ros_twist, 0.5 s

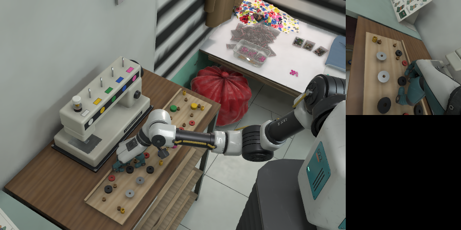R 505 -301 13, 0 0 -100, 93 36 0, 22, tips 16 21 106, 17 73 108, 6 44 74, -10 40 66, -21 39 60. Base. Camera 439 495 1207, -5 -66 -75, -100 0 7

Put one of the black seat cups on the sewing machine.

twist: {linear: {x: 0.000, y: 0.000, z: -0.013}, angular: {x: 0.00, y: 0.00, z: 0.00}}
gripper: {position: 0.023}
thumb: {thumb_x: 0.000, thumb_y: 0.000, thumb_z: 0.000}
index: {index_x: 0.000, index_y: 0.000, index_z: 0.000}
middle: {middle_x: 0.000, middle_y: 0.000, middle_z: 0.000}
ring: {ring_x: 0.000, ring_y: 0.000, ring_z: 0.000}
little: {little_x: 0.000, little_y: 0.000, little_z: 0.000}
cmd_vel: {linear: {x: 0.000, y: 0.000}, angular: {z: 0.000}}
